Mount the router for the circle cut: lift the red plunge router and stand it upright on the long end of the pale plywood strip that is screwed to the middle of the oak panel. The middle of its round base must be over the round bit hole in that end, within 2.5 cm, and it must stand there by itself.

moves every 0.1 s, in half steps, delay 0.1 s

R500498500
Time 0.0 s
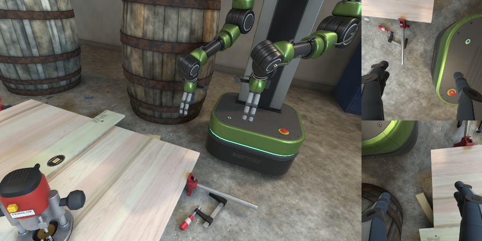C532 R515616472500600500465500406126t500425646i512574647m488574647e566518505 L573590424500600500535500594126t500575645i512426647m488426647e641516448

R497498497499502501500 L501498499
R491498489496502504500 L501496496499498501500
R479498476492506509500 L505490488497496506500
R463498458489512515500 L506486481495492509500
R445494436483518522500 L510478471492490512500
R427488414477526528500 L512472463491486516500
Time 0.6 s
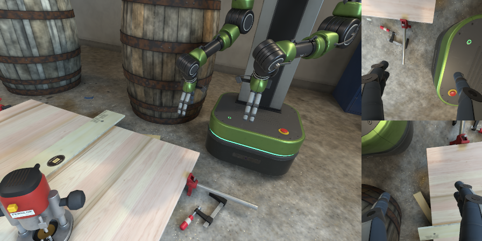C532 R513616469496600497462496407126t500425646i512574647m488574647e565518504 L573589423498600499533502594126t500575645i512426647m488426647e642516449

R413482397470532533500 L516464455489484517500
R401474380466538534500 L522458449488482519500
R396464373462542536500 L525454449485480519500
R393454368458546535500 L529450451485480519500
R396446368455550532500 L530448452485480519500
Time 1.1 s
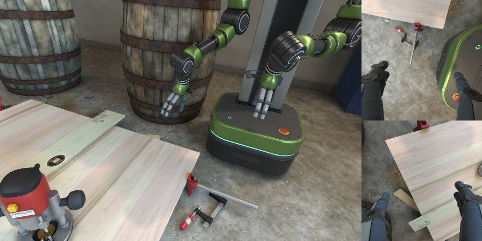C532 R497613451476596484449473418126t500425646i512574647m488574647e558519498 L576583415488599492524510597126t500575645i512426647m488426647e650518451

R398438369453552528500 L530446455485480519500
R400430369453554525500 L533446457484482518500
R403424369451554521500 L534444460484482518500
R408416370447558517500 L536444463485482516500
R412410371444558514500 L535442464485482516500
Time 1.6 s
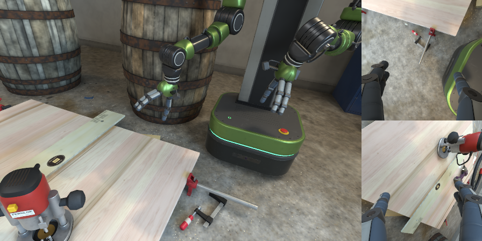C532 R474601422447579470434439456126t500425646i512574647m488574647e549518490 L582572404477595479507523597126t500575645i512426647m488426647e658519457

R418402374441560508500 L538440467484482515500
R422396375439562504500 L538440470484482515500
R428390377438564497500 L540440471484484515500
R433386377434564492500 L540440474485484513500
R440382378431562486500 L540438477485484513500
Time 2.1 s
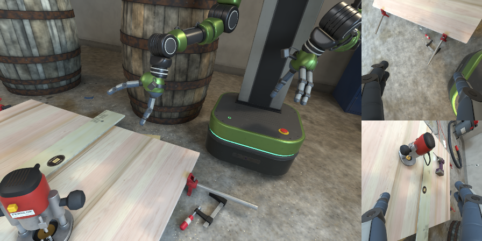C532 R457581396429563468431429512126t500425646i512574647m488574647e541515479 L589560398470589466493533594126t500575645i512426647m488426647e664519463

R448382382428560481500 L540438480485484513500
R456382385430556476500 L540438483485484513500
R465384390431552472500 L542438484485484511500
R474390398435546471500 L539442487486486509500
R482400410441540470500 L535448488486488509500
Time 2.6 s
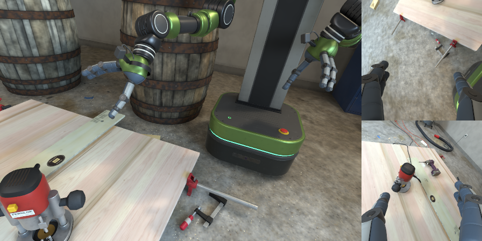C532 R446559373424558470440457568126t500425646i512574647m488574647e533510468 L597548393467583454479541589126t500575645i512426647m488426647e668518470

R488414424449532473500 L528458493489490509500
R491428438459524476500 L524464495492492506500
R495444455469516483500 L517472496493494505500
R499462469478512488500 L513480498
R501476482
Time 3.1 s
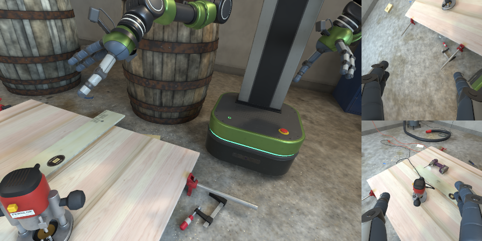C532 R444542358428561467453493588126t500425646i512574647m488574647e528506460 L602540391466577447471546584126t500575645i512426647m488426647e671517474

R501488490493504496500 L504494501499498501500
hold
R500496500
hold
hold
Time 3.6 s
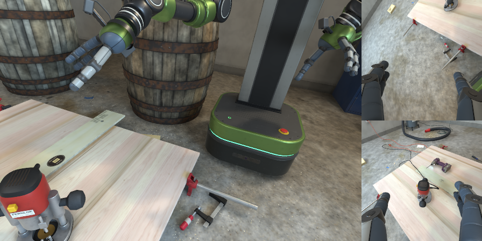C532 R443540355429562465456500590126t500425646i512574647m488574647e528505459 L603538391466576445470546583126t500575645i512426647m488426647e671517475

hold
hold
R501496501
R503496503 L501498501
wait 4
R501502501 L501504501
R501508501e499512499 L501512501e499512499
R501520501e499522499 L501522501e499524499
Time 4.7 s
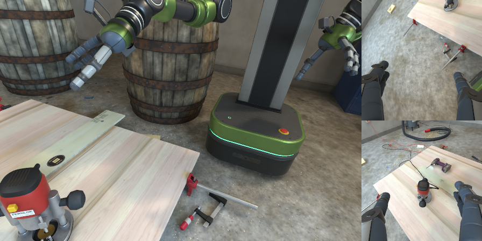C532 R444540355429562465456500590126t500425646i512574647m488574647e528505459 L603538391466576445470546583126t500575645i512426647m488426647e671517475

R500530500e499534499 L501532501e497536497
R500540500e499544499 L500540500e497544497
R500550500e499550499 L500550500e499552499
R501558501e500556500 L501560501e500556500
R501568501e500558500 L501568501e503558503
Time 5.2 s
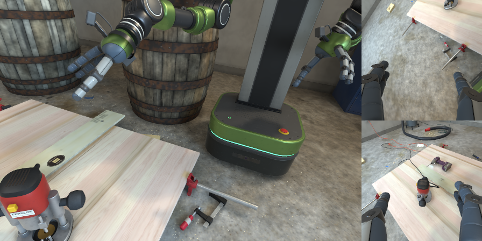C532 R444546355429562465456500590126t500425646i512574647m488574647e528511459 L603545391466576445470546583126t500575645i512426647m488426647e671523475

R501566501e500558500 L501568501e501558501
R501562501e500558500 L501564501e500558500
R501556501e500558500 L501560501e499558499
R501556501e499558499 L501558501e499558499
R501556501e499558499 L501558501e499558499
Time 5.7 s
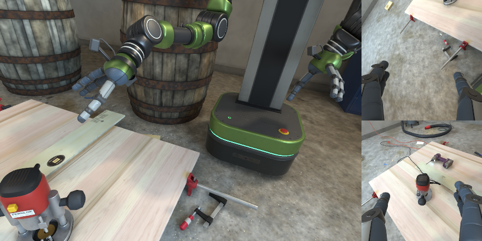C532 R444559355429562465456500590126t500425646i512574647m488574647e528523459 L603558391466576445470546583126t500575645i512426647m488426647e671535476

R500558500e499558499 L501558501e499558499
R500554500e499558499 L501556501e499560499
R500556500e499558499 L500556500e499560499
R501554501e500558500 L500556500e498560496
R501556501e500558500 L500558500e499558499
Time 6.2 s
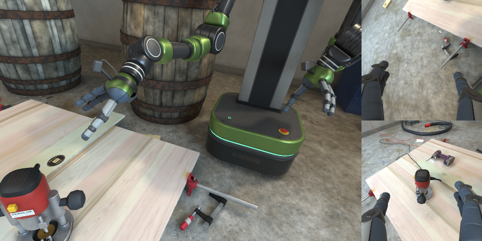C532 R444571355429562465456500590126t500425646i512574647m488574647e528534459 L603569391466576445470546583126t500575645i512426647m488426647e671546476

R501556501e500558500 L501556501e499558499
R501558501e500558500 L501558501e500558500
R500556500e500558500 L501556501e499558499
R500556500e499558499 L500558500e499558499
R500554500e499558499 L500556500e499558499
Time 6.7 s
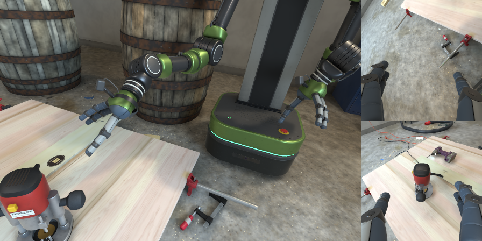C532 R444581355429562465456500590126t500425646i512574647m488574647e528546459 L603580391466576445470546583126t500575645i512426647m488426647e671558476

R501556501e500558500 L500558500e499558499
R501554501e500558500 L501554501e499558499
R501554501e500558500 L501556501e499558499
R500554500e500558500 L501556501e499558499
R500556500e500558500 L500558500e500558500
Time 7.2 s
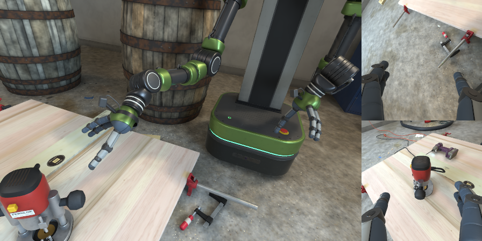C532 R444592355429562465456500590126t500425646i512574647m488574647e528557459 L603591391466576445470546583126t500575645i512426647m488426647e671569476

R500556500e500558500 L500558500e499558499
R501556501e500558500 L500556500e499558499
R501554501e500558500 L501556501e499558499
R501556501e500558500 L501558501e500558500
R500554500e500558500 L501556501e500558500
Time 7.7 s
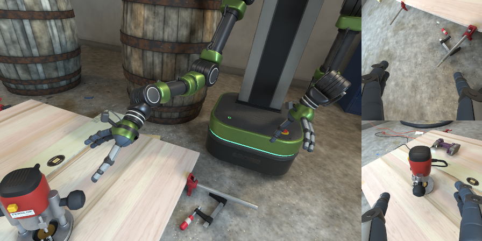C532 R444605355429562465456500590126t500425646i512574647m488574647e528569459 L603604391466576445470546583126t500575645i512426647m488426647e671581476

R500554500e500558500 L500556500e499558499
R500550500e500558500 L500552500e498558496
R500544500e500558500 L500546500e497558494
R500536500e500548500 L500536500e497550494
R500524500e500534500 L500526500e498536496
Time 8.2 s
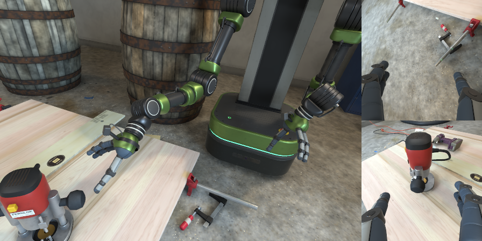C532 R444615355429562465456500590126t500425646i512574647m488574647e528580459 L603614391466576445470546583126t500575645i512426647m488426647e671592476

R501514501
R501506501
L501502501
hold
hold
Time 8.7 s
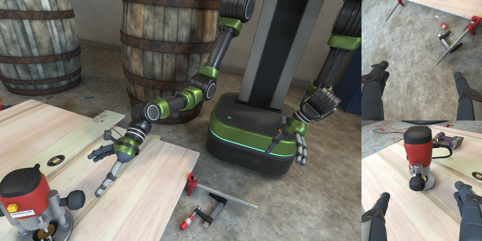C532 R444619355429562465456500590126t500425646i512574647m488574647e528585459 L603618391466576445470546583126t500575645i512426647m488426647e671596475

hold
R494510495t500506500i500494500m500494500
R485524489t500512500i500488500m500488500
R472542480t500511500i500489500m500489500
R463556475t500504500i500499500m500499500
R456562471500498500500t500510501i500493501m500493501
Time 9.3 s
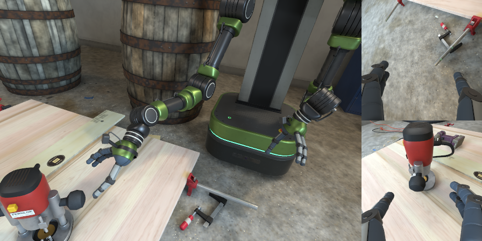C532 R442622354429562465456500590111t500435646i512563647m488563647e526583457 L603618391466576445470546583126t500575645i512426647m488426647e671596475

R452560470t500501500i500499500m500499500
R453550474t500510501i500491501m500491501
R459538479t500499499i500500499m500500499
R470526486t500505500i500497500m500497500
R480516492t500496499i500502499m500502499
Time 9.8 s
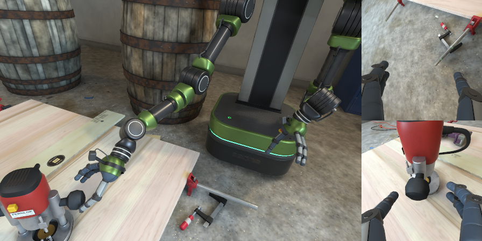C532 R433634348430562465455500589097t500443647i512557648m488557648e516572447 L603618391466576445470546583126t500575645i512426647m488426647e671596475

R489508498
hold
hold
hold
hold
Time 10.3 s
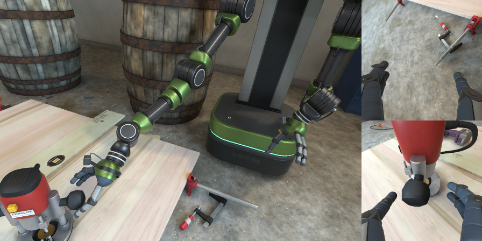C532 R430636347430562465455500589102t500440646i512559647m488559647e511565443 L603618391466576445470546583126t500575645i512426647m488426647e671596475

hold
Rt500504500i500496500m500496500
hold
Rt500504500i500496500m500496500
Rt500504500i500495500m500495500
Rt500504500
Rt500504500i500495500m500495500
Rt500504500i500495500m500495500
Rt500504500i500495500m500495500
Rt500505500i500495500m500495500
Rt500505500i500495500m500495500
Rt500505500i500495500m500495500
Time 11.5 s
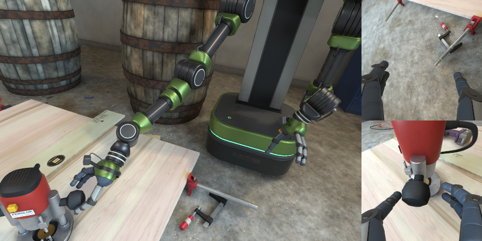C532 R430636347430562465455500589080t500450646i512548647m488548647e511565443 L603618391466576445470546583126t500575645i512426647m488426647e671596475

Rt500505500i500495500m500495500
Rt500499500i500495500m500495500
Rt500499500i500495500m500495500
Ri500495500m500495500
Ri500495500m500495500
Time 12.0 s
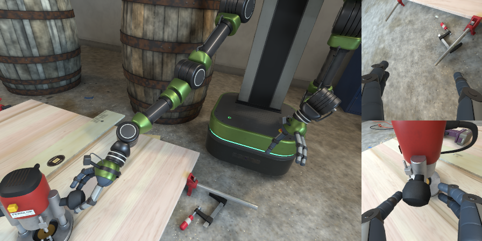C532 R430636347430562465455500589071t500453646i512541647m488541647e511565443 L603618391466576445470546583126t500575645i512426647m488426647e671596475

Ri500495500m500495500
Ri500495500m500495500
Ri500495500m500495500
Ri500495500m500495500
Ri500495500m500495500
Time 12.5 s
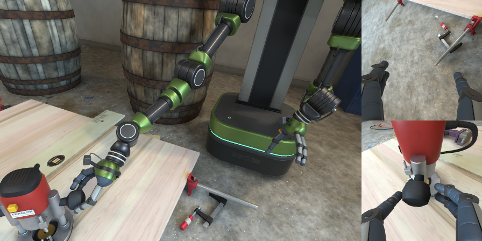C532 R430636347430562465455500589064t500453646i512534647m488534647e511565443 L603618391466576445470546583126t500575645i512426647m488426647e671596475

Ri500495500m500495500
Ri500495500m500495500
Ri500495500m500495500
Ri500495500m500495500
Ri500495500m500495500
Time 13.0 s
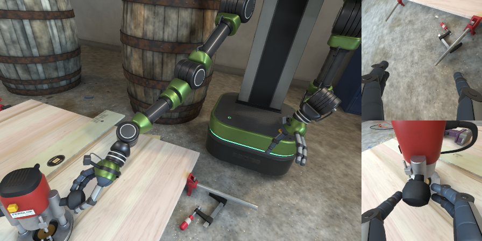C532 R430636347430562465455500589056t500453646i512526647m488526647e511565443 L603618391466576445470546583126t500575645i512426647m488426647e671596475

Ri500495500m500495500
Ri500495500m500495500
Ri500499500m500499500
Rt500510500i500493498m500493498
Rt500520498i500487495m500487495
Rt500526496i500482493m500482493
Ri500482493
Rt500526495i500480493m500481493
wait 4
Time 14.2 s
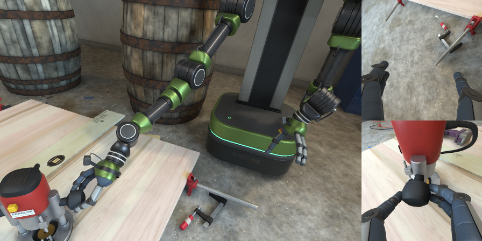C532 R430636347430562465455500589048t500456645i512521647m488521646e511565442 L603618391466576445470546583126t500575645i512426647m488426647e671596475

hold
R501494501
hold
hold
R500494500499500501500
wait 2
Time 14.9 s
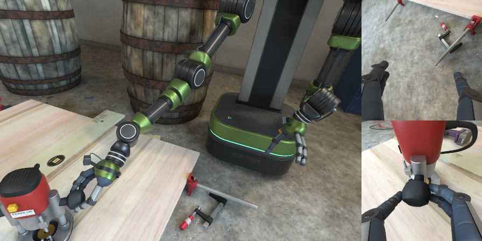C532 R430636347429562465455500589048t500456645i512521647m488521646e511565443 L603618391466576445470546583126t500575645i512426647m488426647e671596475

R501496501
R502494504500498500500
R500494508500494500500
R499492513500490500500
R499492518500488500500
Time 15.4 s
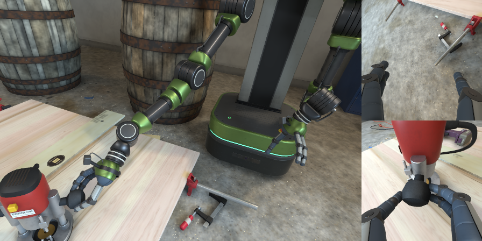C532 R430636347430562464454500589048t500456645i512522647m488521646e512566443 L603618391466576445470546583126t500575645i512426647m488426647e671596475

R503490524499484501500
R507490534497480500500
R512490543497476500500
R519490553500474500500
R524490560500474500500
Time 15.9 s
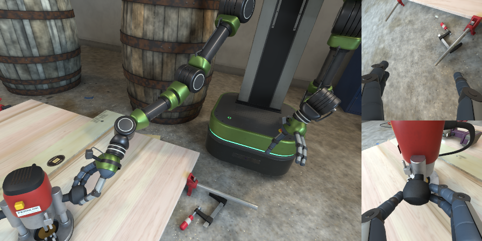C532 R430636353435562456444500583046t500458645i512521647m488520646e513572450 L603618391466576445470546583126t500575645i512426647m488426647e671596475

R527494565500474500500
R529496567500474500500t500523495i500479492m500481493 L500500500
R529500567500474500500t500519496i500483494m500483495
R524502565500476500500t500510498i500491499m500489498
R524500565500474500500t500507499i500493500m500492500
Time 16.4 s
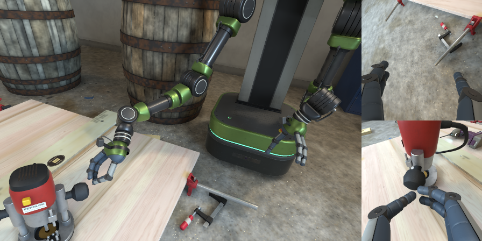C532 R435635365444562445430500572001t500482640i512499639m488500640e518582463 L603618391466576445470546583126t500575645i512426647m488426647e671596475

R520498556500478500500t500495505i500509507m500508507
R513498536500484500500t500495505i500507506m500507506
R508498518t500496504
Rt500501502
Rt500503501i500500501
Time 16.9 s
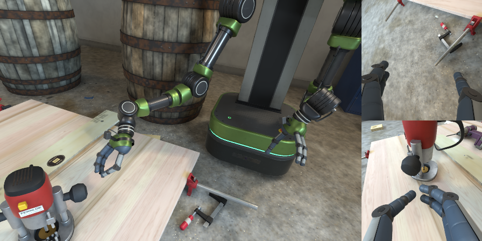C532 R438635373450562439422500563007t500480645i512504646m488503646e520586470 L603618391466576445470546583126t500575645i512426647m488426647e671596475

Rt500504500
Rt500505500
Rt500505500
Rt500505500
Rt500505500
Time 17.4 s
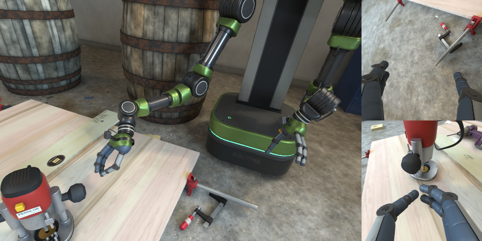C532 R439635373451562439422500563000t500486646i512504647m488504646e520586470 L603618391466576445470546583126t500575645i512426647m488426647e671596475

Rt500495500i500507499m500508500
Rt500487500m500507499
Rt500476505i500507499m500507499
Rt500476504i500508500m500509500
Rt500475502i500510501m500510501
